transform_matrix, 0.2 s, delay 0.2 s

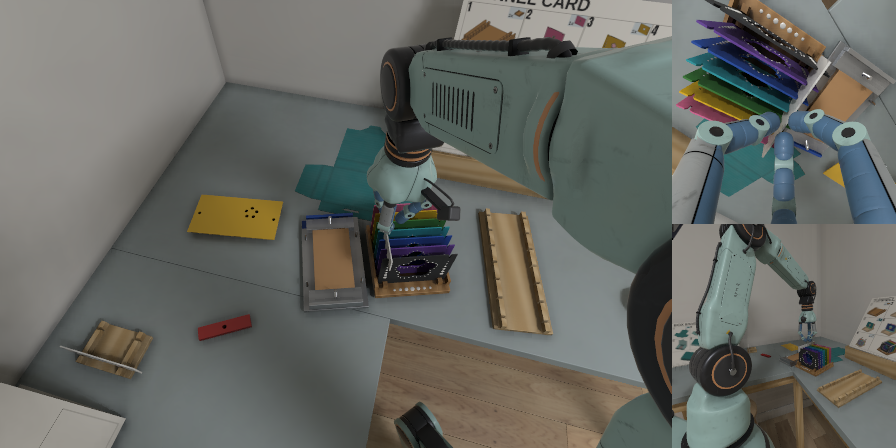R 391 -147 148, 0 -1 -100, 52 86 0, 10, tips 0 -13 146, 12 7 147, -12 7 147. Base. Camera 168 127 638, 45 -32 -83, -58 -81 0
matrix: -0.855 0.518 0.003 0.391 0.518 0.855 -0.006 -0.147 -0.005 -0.004 -1.000 0.148; gripper: 0.010; thumb: 0.000 -0.013 0.146; index: 0.012 0.007 0.147; middle: -0.012 0.007 0.147
base: 0.000 0.000 0.000

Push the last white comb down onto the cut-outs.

matrix: -0.911 0.412 0.003 0.402 0.411 0.911 -0.006 -0.099 -0.005 -0.004 -1.000 0.148; gripper: 0.018; thumb: 0.000 -0.017 0.147; index: 0.015 0.009 0.147; middle: -0.015 0.009 0.147
